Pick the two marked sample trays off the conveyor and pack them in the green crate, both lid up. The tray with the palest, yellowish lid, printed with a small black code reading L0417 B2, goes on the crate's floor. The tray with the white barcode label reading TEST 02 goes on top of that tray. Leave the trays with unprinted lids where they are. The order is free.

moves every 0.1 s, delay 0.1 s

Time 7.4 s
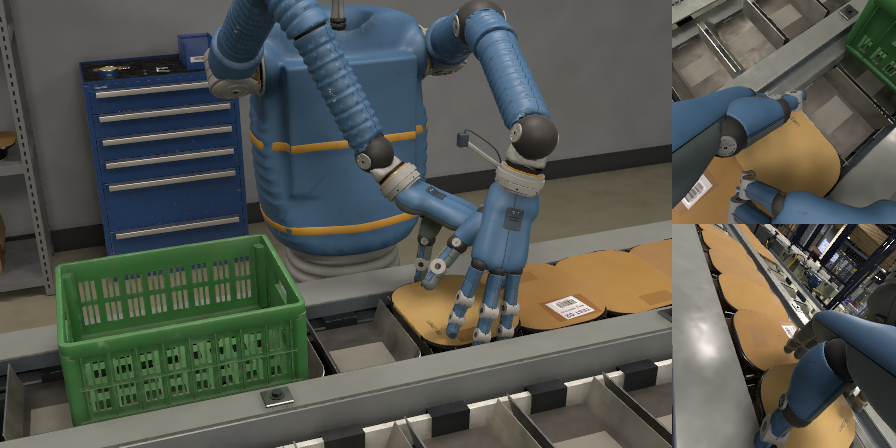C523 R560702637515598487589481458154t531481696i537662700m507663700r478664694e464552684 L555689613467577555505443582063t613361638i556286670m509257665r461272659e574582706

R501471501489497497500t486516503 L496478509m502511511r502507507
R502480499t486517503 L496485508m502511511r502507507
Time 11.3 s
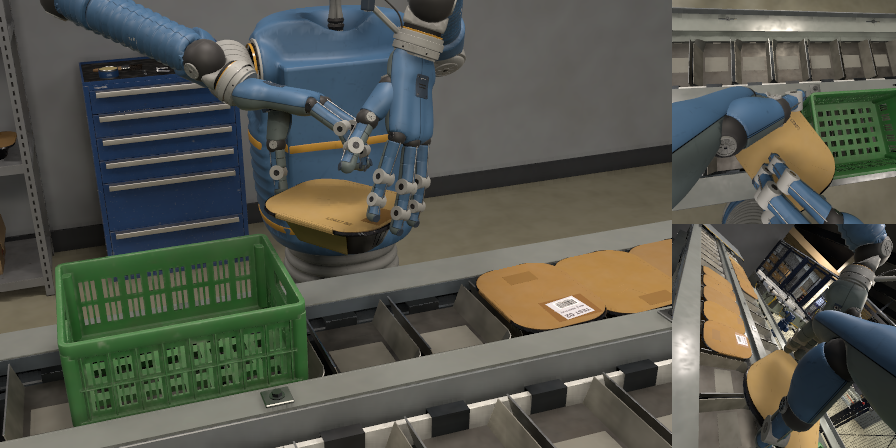C523 R486638624531590471590462478154t529483696i537662700m507663700r478664694e349564710 L500624605433568530465435568061t613361638i556286670m510261669r462275662e555557719

R447494467498494497500 L459490499504482515500m501514513e504507495
R450495467498494498500 L459491500503482516500r501505504e503501499
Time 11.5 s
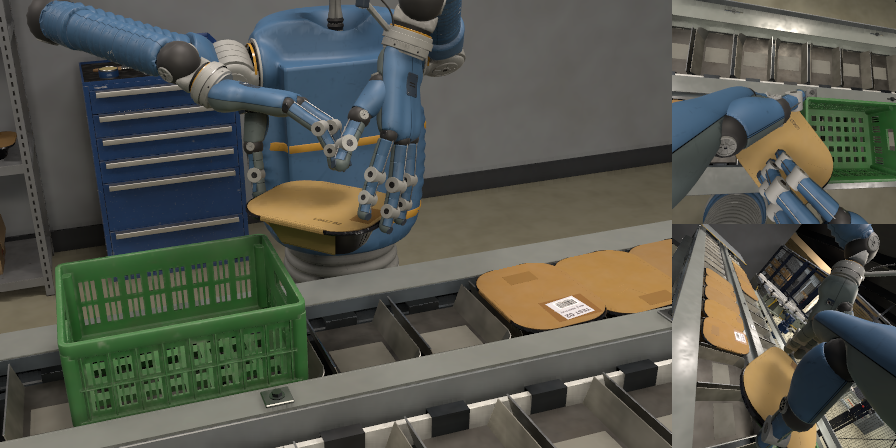C523 R478637620532590471590461480154t528482696i537662700m507663700r478664694e342577710 L495623603428565524461434564061t613361638i556286670m510260669r462275662e555555720

R452496466498494499500t494511502 L460491501502482517500e504498500
R454496466498495500500 L459492502501482518500e503496502
